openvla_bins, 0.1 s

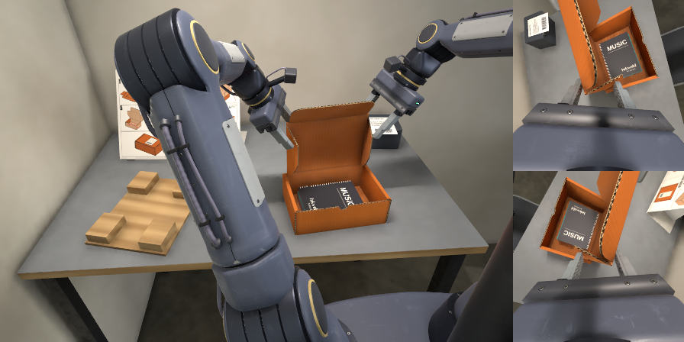R 274 -113 804, -48 70 52, -49 -71 50, 59. L 82 -90 792, 57 57 59, -23 81 -54, 58. Base. Camera 596, -6 -81 -58

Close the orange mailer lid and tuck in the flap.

129 134 124 134 128 128 135 129 135 125 134 127 129 134 128 128 128
